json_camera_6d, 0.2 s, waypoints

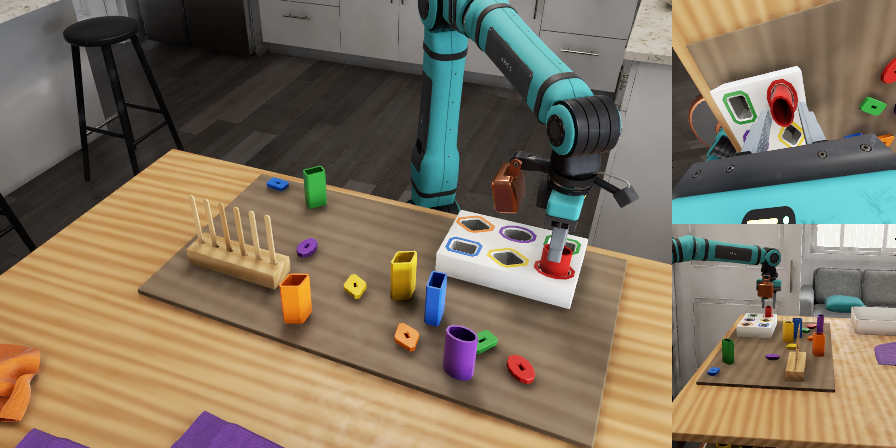R 371 37 1063, 4 81 59, -44 54 -72, 38. Camera 1652, -4 -81 -59
{"arm": {"position": [0.371, 0.037, 1.063], "rotation": [0.900, 0.228, -0.372, -0.435, 0.542, -0.719], "gripper": 0.038}}

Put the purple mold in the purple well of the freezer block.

{"arm": {"position": [0.342, 0.028, 1.022], "rotation": [0.892, 0.238, -0.385, -0.451, 0.539, -0.712], "gripper": 0.038}}
